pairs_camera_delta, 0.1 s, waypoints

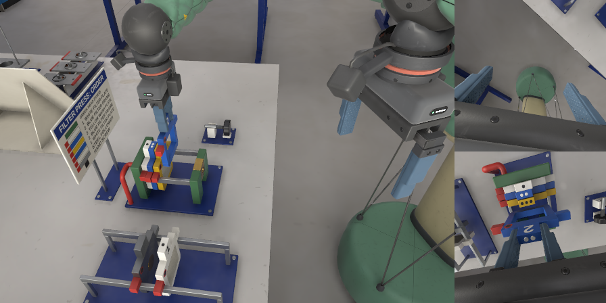R -137 -69 732, 3 73 69, 14 -68 72, 31. L 186 3 420, 3 73 69, -29 -65 70, 110. Camera 674, -3 -73 -68

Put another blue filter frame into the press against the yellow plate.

R: position x=-2 y=+22 z=+23 rotation rx=+0.2 ry=+0.1 rz=+0.1 grip=-31 | L: position x=+0 y=-1 z=+0 rotation rx=-0.1 ry=+0.0 rz=+0.0
